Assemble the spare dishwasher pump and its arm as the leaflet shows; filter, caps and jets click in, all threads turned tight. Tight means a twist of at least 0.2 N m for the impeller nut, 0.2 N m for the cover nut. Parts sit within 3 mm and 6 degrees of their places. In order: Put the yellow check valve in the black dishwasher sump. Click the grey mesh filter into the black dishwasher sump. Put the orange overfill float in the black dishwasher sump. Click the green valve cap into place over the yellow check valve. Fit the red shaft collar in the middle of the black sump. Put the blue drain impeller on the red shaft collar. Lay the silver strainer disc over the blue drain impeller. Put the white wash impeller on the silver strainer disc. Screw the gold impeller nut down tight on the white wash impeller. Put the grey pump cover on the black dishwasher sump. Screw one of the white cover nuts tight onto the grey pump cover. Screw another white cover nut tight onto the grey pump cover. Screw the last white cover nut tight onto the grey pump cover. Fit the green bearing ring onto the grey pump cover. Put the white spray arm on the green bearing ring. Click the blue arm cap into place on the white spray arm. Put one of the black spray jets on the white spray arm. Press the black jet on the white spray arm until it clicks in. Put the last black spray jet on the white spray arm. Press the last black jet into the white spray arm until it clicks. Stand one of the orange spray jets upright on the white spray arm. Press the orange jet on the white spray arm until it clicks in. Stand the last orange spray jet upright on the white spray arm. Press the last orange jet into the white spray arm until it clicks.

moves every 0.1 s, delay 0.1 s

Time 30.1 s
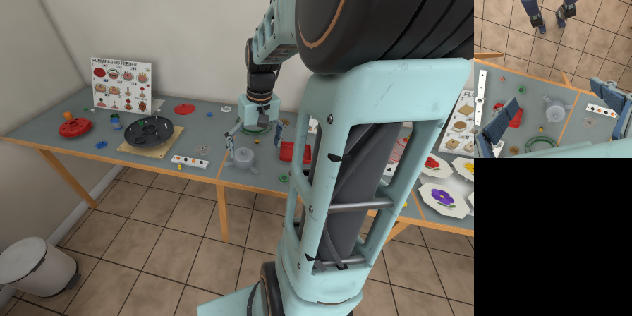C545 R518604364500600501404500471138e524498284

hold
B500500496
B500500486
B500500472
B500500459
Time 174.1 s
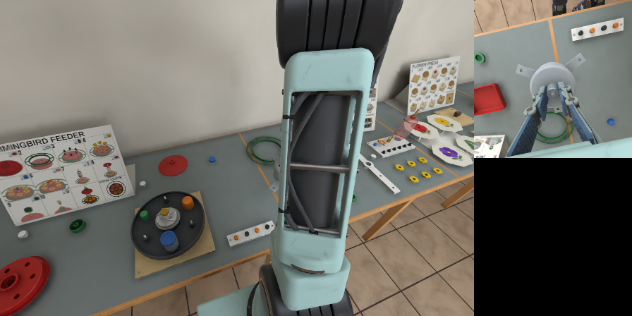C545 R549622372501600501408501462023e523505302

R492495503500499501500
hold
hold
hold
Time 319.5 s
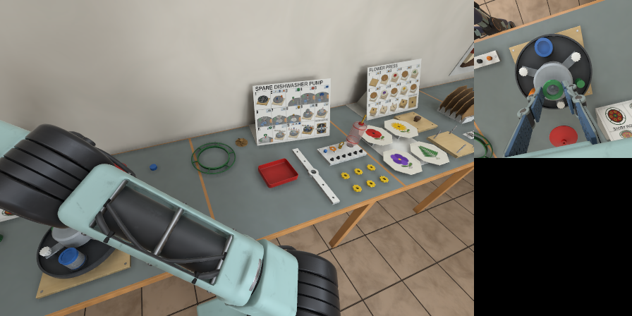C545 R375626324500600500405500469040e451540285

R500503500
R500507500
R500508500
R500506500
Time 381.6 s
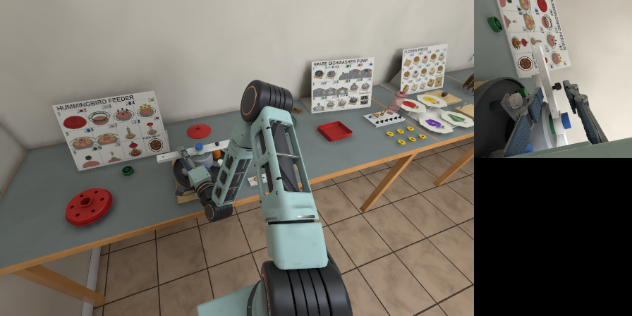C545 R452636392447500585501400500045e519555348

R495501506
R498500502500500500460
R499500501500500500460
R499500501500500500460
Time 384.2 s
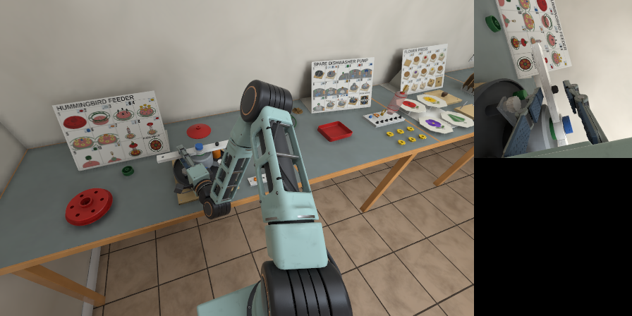C545 R451636392447500585501400501046e519555348

R512495482494500496500
R507492489489500492500
R502490496484500489500
R501489498482500488500
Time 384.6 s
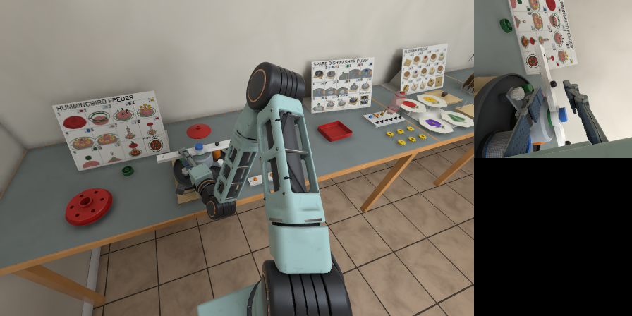C545 R455633386448516584492401514046e522545343

R501489498481500487500
R501488500481500487500
R500487500481500487500
R500488501481500488500
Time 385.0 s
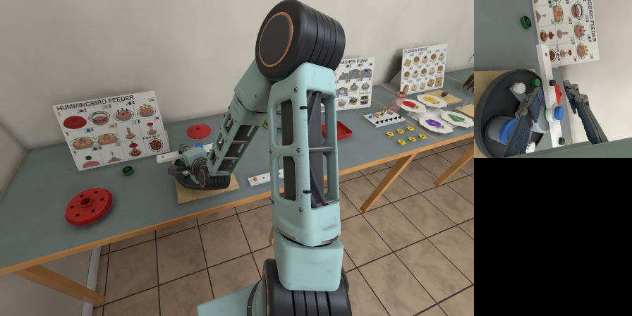C545 R456628386454547575475412540046e524519323

R499488501482500489500
R498490501485500491500
R498493501489499493500
R499496502491499494500
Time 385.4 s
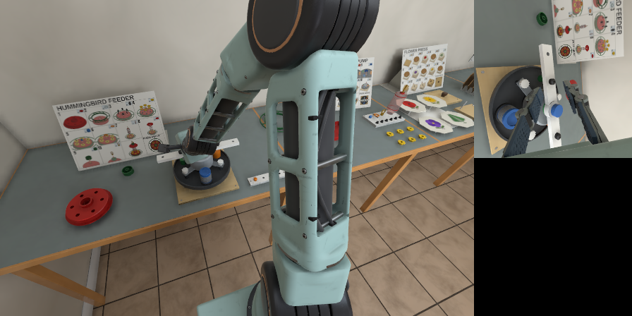C545 R455623387462570561464428559046e520507305

R499495502492500494500
R499493502491499494500
R501493502490497493500
R506494504490496492500
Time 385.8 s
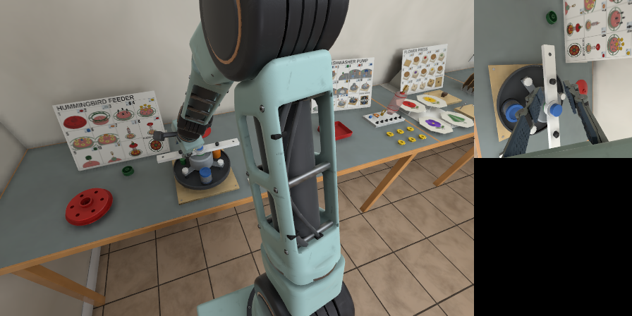C545 R455620388467580550457440568046e509504297

R516497504490493492500
R528501504491487492497
R536505503492482493500
R537507502494480494496
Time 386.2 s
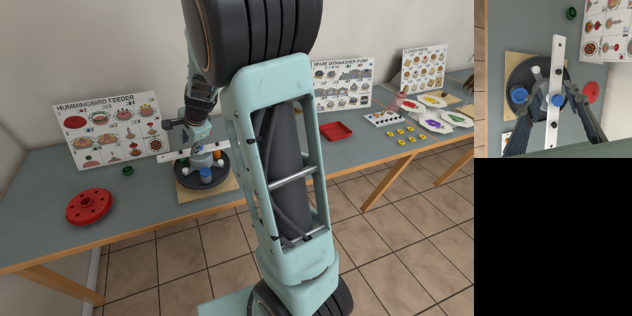C545 R463619389471590533440456567044e504505297

R538507501495479494500
R538507501495480494500
R539508502495480493500
R538507502496480493496
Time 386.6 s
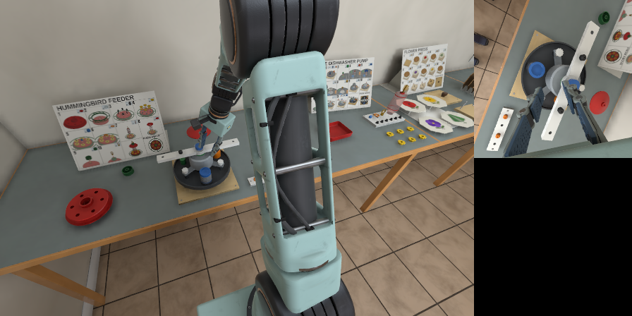C545 R480622389472595517418467548042e511507305

R538508502497479492500
R539508502498479492500
R538510502498480492500
R539513502499480492496
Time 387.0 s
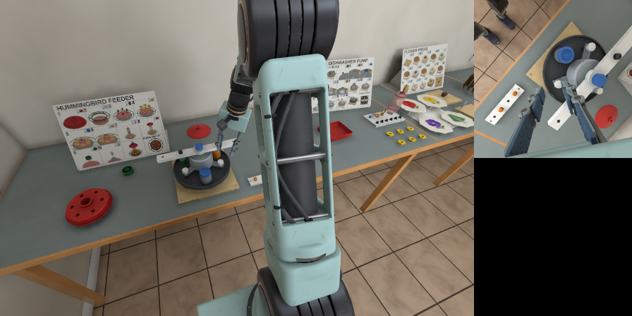C545 R497626390480598505404479521038e515511311

R539517502500480491500
R539521502500480491500
R536527502501481492500
R535537502501482493497
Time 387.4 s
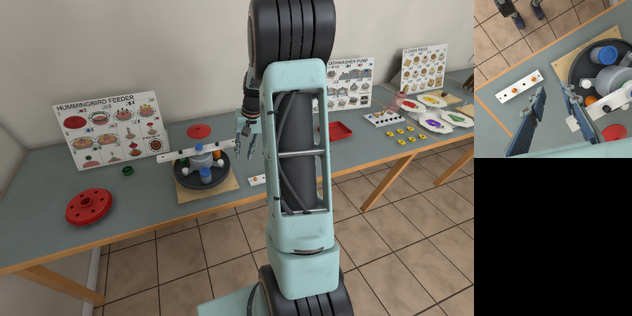C545 R513634390491600499401491491034e518514317

R528543501501485494500
R519544501501490495500
R510537501501494497500
R504528500
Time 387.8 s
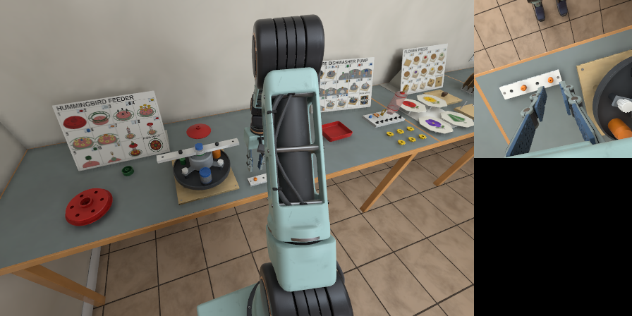C545 R524652391500600499404499472031e520522326

R501516500
hold
R500500500501500500500
hold
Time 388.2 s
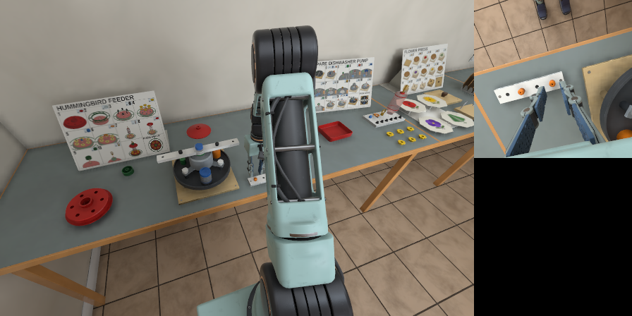C545 R525658391500600500405500470031e521526330

hold
R500504500
R501511499
R501516499
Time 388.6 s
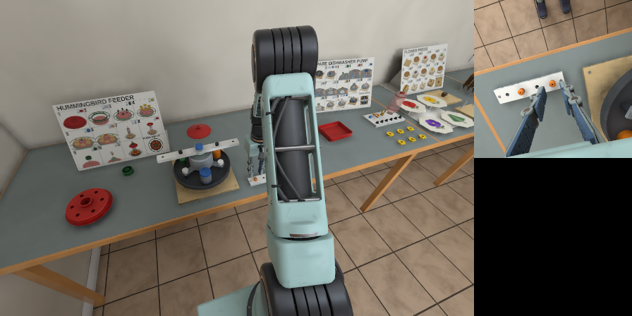C545 R525659391500600500405500470031e521526330

R501517500
R501516500
R500514500
R500509500
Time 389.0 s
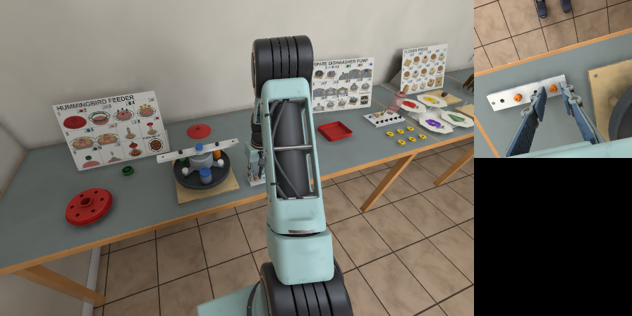C545 R525666390500600500405500470031e521530333

R500504500500501500469
hold
R500500500500500500500
hold
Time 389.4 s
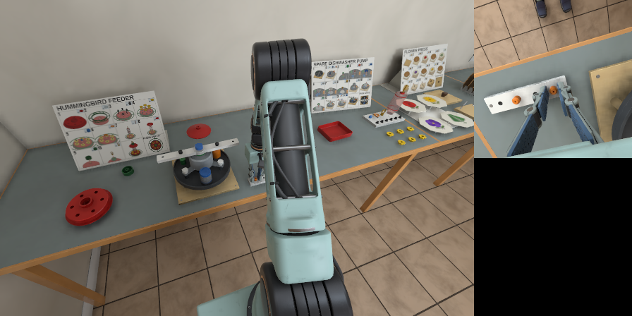C545 R525668391500600500404500471016e521531334

hold
hold
hold
R499494500
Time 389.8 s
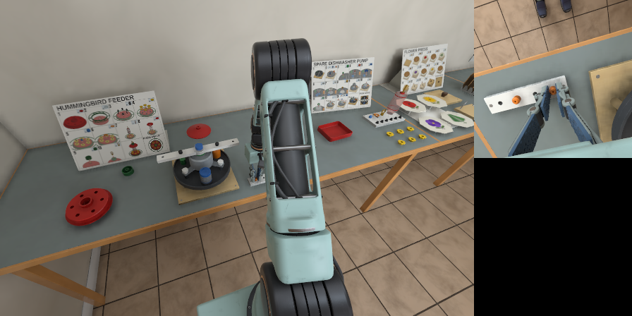C545 R525668391500600500404500471014e521531334

R499485500
R497471499500502500500
R492459497500504500500
R483456493500508500500
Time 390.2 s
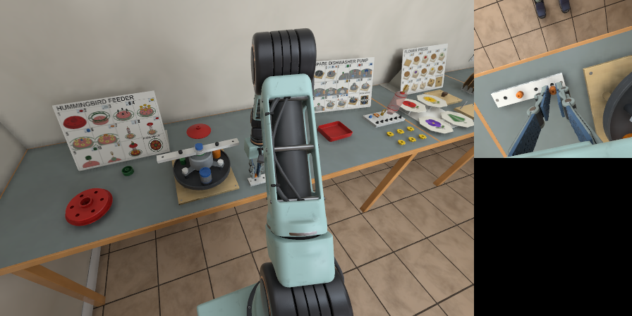C545 R524659390500600501404500473014e520527331

R472458489499513499500
R463465486499518499500
R458473484499521500500
R456480483499522500500
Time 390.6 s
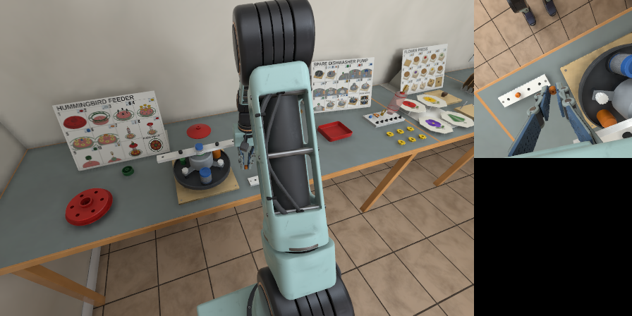C545 R511642385500600501400500494014e514516319

R454484484499522500500
R454487488500522500500
R454487491500523500500
R455487495500523500500
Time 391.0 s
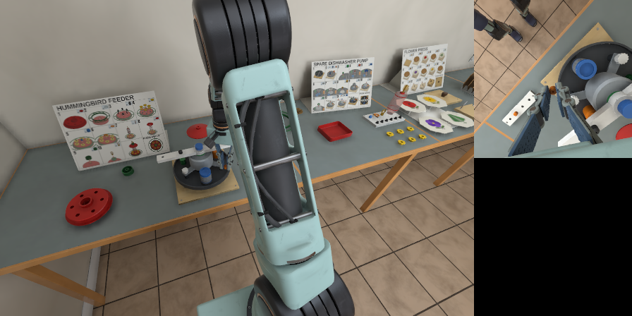C545 R491635380500600501404500528014e504513311

R454487499500523500500
R454487502500522500500
R454487505500522500500
R454487508500522500500
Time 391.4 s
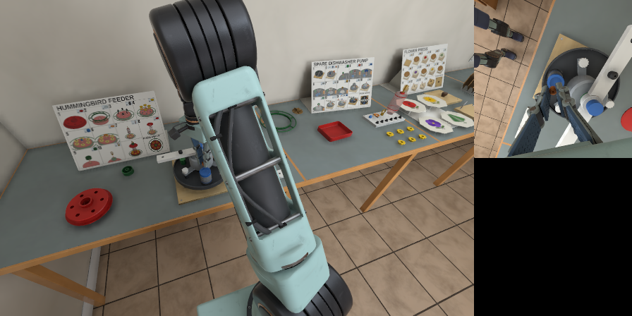C545 R471629380501600500419500558014e494514307

R454487511500523500500
R454488513500523500500
R455488514501522501500
R456491515501521501500
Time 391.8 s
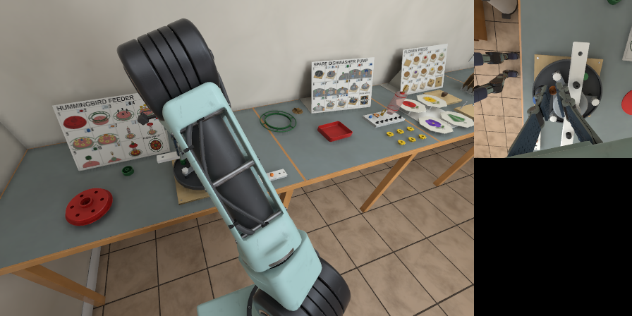C545 R451623385501600499444501583014e483521309

R458495516500520500500
R466503513500517500500
R480511508501510501500
R492510503501504501500
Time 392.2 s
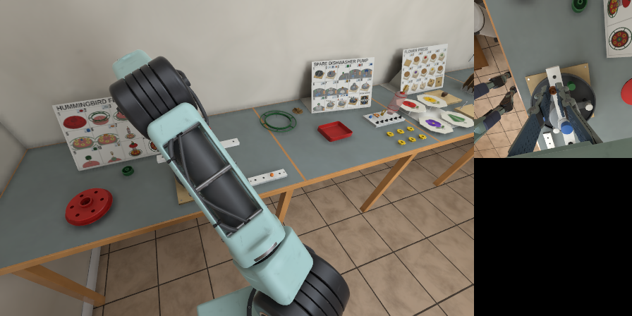C545 R435622391501600499468501595014e474533314

R498505501
R499501501
hold
hold
R500503500
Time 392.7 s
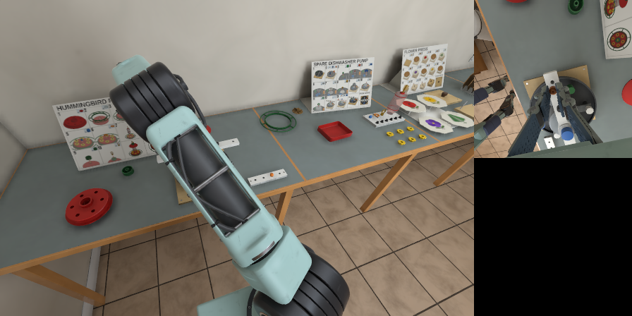C545 R433624391500600500470500595014e473535316

R498508500
R497512500
R498512500
R499508499
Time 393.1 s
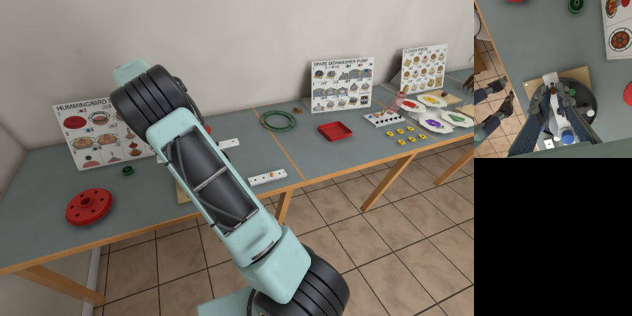C545 R433627392501600500470500595014e472537316

R499505499
R498503499
R497502499
R497500499
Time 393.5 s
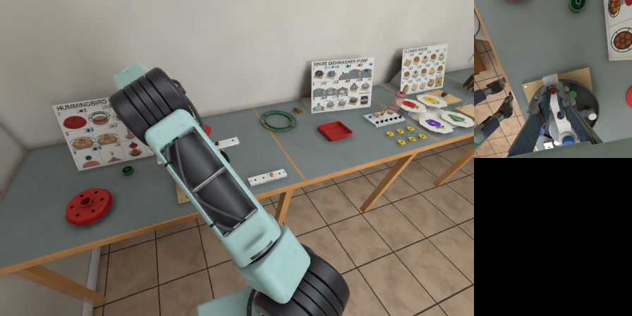C545 R432630391501600500470500595014e471538316

hold
hold
R499500500
R500498500
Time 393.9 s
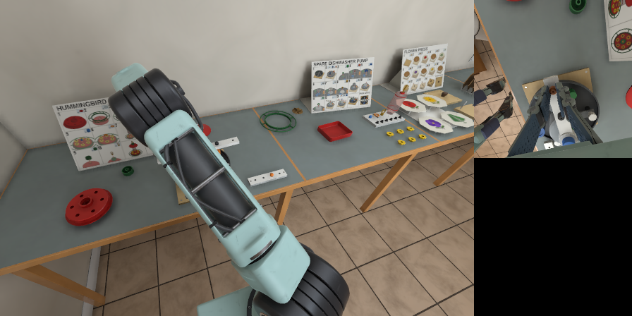C545 R431630391501600500470500595014e471538316

R500496500500501501531
hold
R501498500500500500500
hold
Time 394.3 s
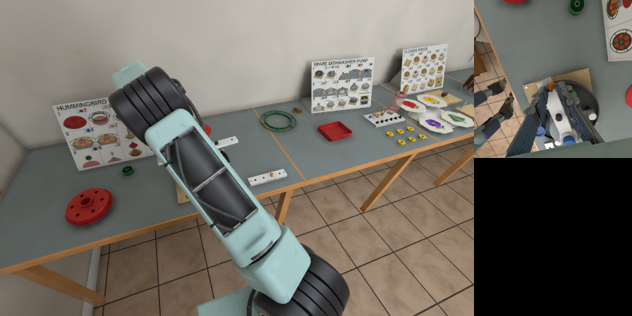C545 R431629391500600500470500595031e471537316

hold
hold
R500499501
R500494501
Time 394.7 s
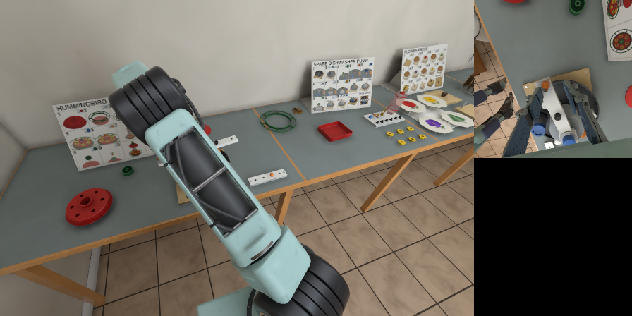C545 R432629391500600500470500595046e471537316

R500488500501500500500
R500487498505500502500
R501490495510500503500
R503494493514500504500
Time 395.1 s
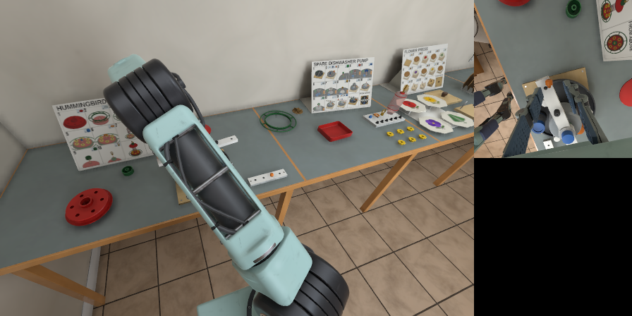C545 R432624391498600505470495595046e472534313

R503498492517500506500
R504501492517500506500
R503502493517500506500
R502503494517500505500
